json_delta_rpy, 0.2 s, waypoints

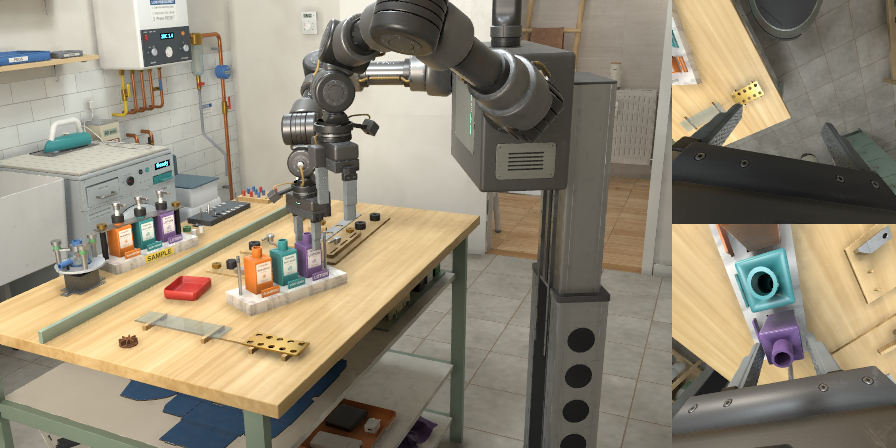R 491 -159 111, 0 0 -100, 62 -78 0, 58. L 421 291 335, 0 0 -100, -39 92 0, 110. Base. Camera 430 1583 709, -1 -95 -30, -100 2 -3

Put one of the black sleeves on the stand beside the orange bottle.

{"right": {"position": {"x": 0.2, "y": 0.1, "z": 31.8}, "rotation": {"roll": 0.1, "pitch": 0.0, "yaw": 0.0}, "grip": 0.48}, "left": {"position": {"x": -0.2, "y": 0.0, "z": 0.1}}}
